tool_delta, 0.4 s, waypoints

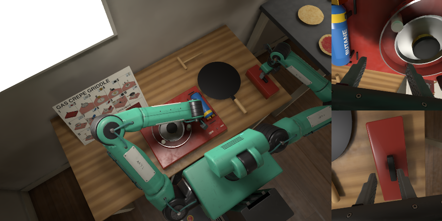R 507 1161 655, 0 100 1, 85 -1 52, 37. L 53 1112 410, -15 95 26, -85 1 -53, 72. Base. Camera 1280, -4 93 36, 100 4 0

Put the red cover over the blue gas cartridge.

R496516509499500501500 L459644486499535499500 B500500500
